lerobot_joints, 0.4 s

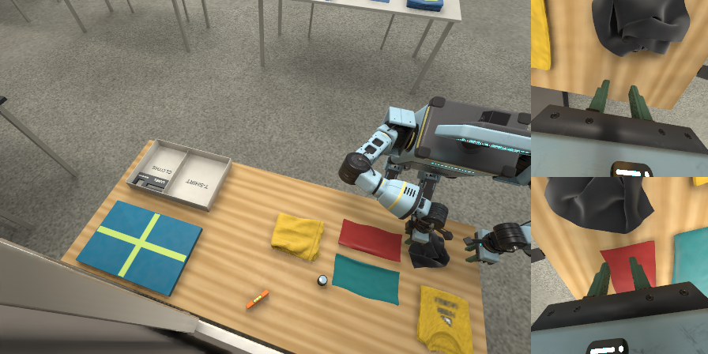R joints 137 31 -97 108 101 -86 -13, 475 -104 89, 0 1 -100, 100 0 0, 35. L joints 130 34 -89 110 97 -93 -14, 472 126 87, 0 1 -100, -100 1 0, 35. Torso joints 311. Base. Camera 1008 -519 1136, -51 -19 -84, -32 95 -2
{"right_j1.pos": 136.9, "right_j2.pos": 30.7, "right_j3.pos": -97.2, "right_j4.pos": 108.2, "right_j5.pos": 101.0, "right_j6.pos": -85.9, "right_j7.pos": -13.4, "right_grip.pos": 32, "left_j1.pos": 129.8, "left_j2.pos": 34.4, "left_j3.pos": -89.0, "left_j4.pos": 110.2, "left_j5.pos": 96.7, "left_j6.pos": -92.9, "left_j7.pos": -14.4, "left_grip.pos": 32, "t1.pos": 310.9, "forward.pos": 0.0, "left.pos": 0.0, "turn_left.pos": 0.0}

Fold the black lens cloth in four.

{"right_j1.pos": 135.5, "right_j2.pos": 29.2, "right_j3.pos": -95.8, "right_j4.pos": 105.2, "right_j5.pos": 100.4, "right_j6.pos": -87.1, "right_j7.pos": -27.9, "right_grip.pos": 32, "left_j1.pos": 129.7, "left_j2.pos": 32.8, "left_j3.pos": -88.8, "left_j4.pos": 111.7, "left_j5.pos": 96.8, "left_j6.pos": -92.6, "left_j7.pos": -8.6, "left_grip.pos": 32, "t1.pos": 310.9, "forward.pos": 0.0, "left.pos": 0.0, "turn_left.pos": 0.0}
